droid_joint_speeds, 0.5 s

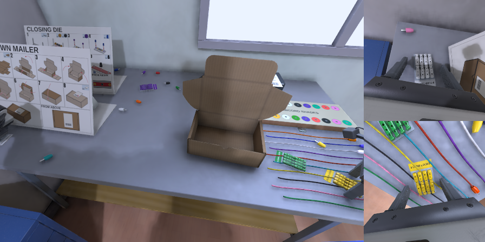R joints 103 83 -127 98 88 -67 -34, 365 -465 19, 0 0 -100, 75 -66 0, 76. L joints 56 60 -68 47 36 -58 82, 489 700 22, 17 68 -71, 97 -24 0, 83. Torso joints 348. Base. Head 2 43. Camera 123 4 466, 73 3 -68, 4 -100 0

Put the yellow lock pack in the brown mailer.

[-0.03, -0.03, -0.01, -0.02, 0.01, 0.04, 0.00, 0.92, -0.02, -0.03, 0.00, -0.05, -0.01, 0.04, 0.01, 0.80, 0.000, 0.000, 0.000, 0.000, 0.00, 0.00]
